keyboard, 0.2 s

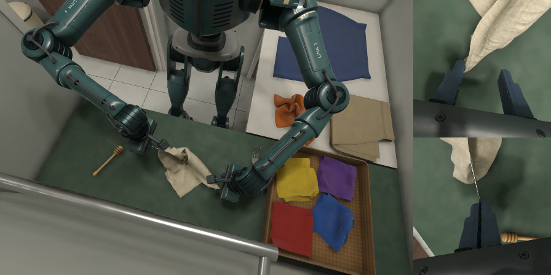R -176 647 215, -3 100 1, -28 0 -96, 1. L 86 703 88, -25 96 8, 29 -1 96, 44. Base. Camera 1530, 4 93 36, 100 -5 0

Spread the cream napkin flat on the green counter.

R> x1 L> a3 r30 w3 j1 z19
